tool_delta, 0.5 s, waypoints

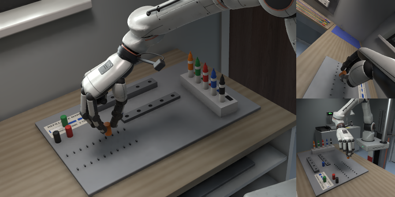R -179 730 961, -7 100 -2, -92 -7 -39, 12, tips 21 48 177, 34 81 179, 9 81 178, -14 58 90, -30 56 81. Base. Camera 858, -5 56 82, 100 9 0

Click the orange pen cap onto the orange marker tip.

R444403463501501500488t500504499i500499500m500498499r500500498l500500500 B499499500
